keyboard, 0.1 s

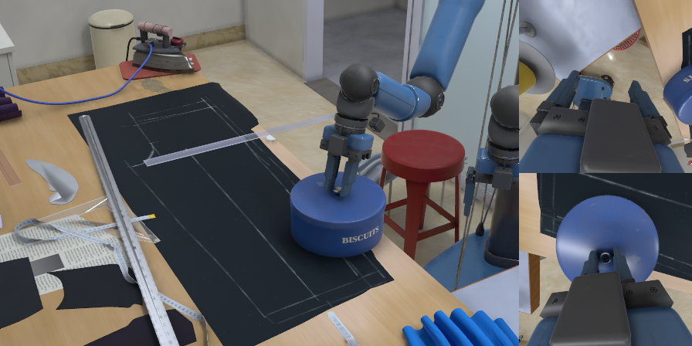R 141 824 1306, -19 95 -24, -78 0 62, 30. L 432 807 1178, 0 100 0, -95 0 31, 94. Camera 934, -1 52 86, 100 3 0

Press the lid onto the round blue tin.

R> f4
